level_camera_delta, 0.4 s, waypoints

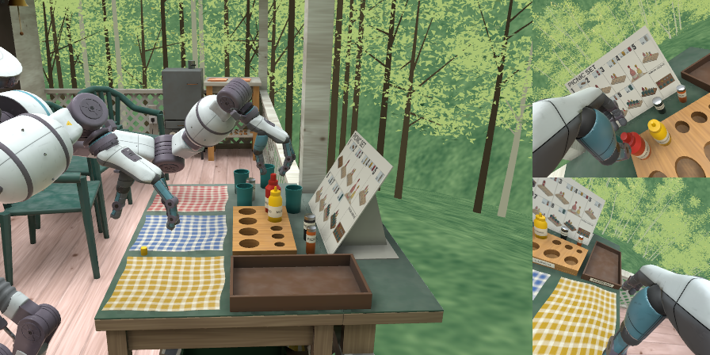R -271 435 1043, 0 100 0, 97 0 -26, 119, tips 21 -14 152, 30 130 154, 6 130 155. L 26 451 1464, 0 100 1, -100 0 -6, 36, tips 21 -29 154, 34 -86 155, 9 -86 155. Base. Camera 633, 0 31 95, 100 -1 0

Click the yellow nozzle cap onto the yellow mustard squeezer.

R500500500 L470470480499500500501t500500500i500500500m500500500
